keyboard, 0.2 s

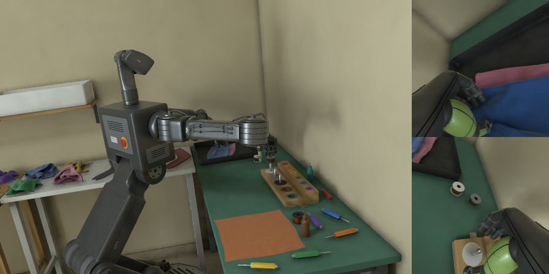R 196 562 1470, -5 100 3, 48 -1 88, 63, tips 16 7 124, 21 86 125, 4 86 125, -12 86 122, -27 88 109. L 17 642 1941, -3 100 -1, -92 -3 -40, 28, tips 15 -26 124, 21 -68 125, 4 -68 125, -13 -68 122, -27 -70 110. Base. Camera 663, -4 29 96, 99 12 0

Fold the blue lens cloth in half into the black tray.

L> x10 thumb 1 -10 -2 index 0 4 -1 middle 0 4 -1 ring 0 3 0 little 0 3 0
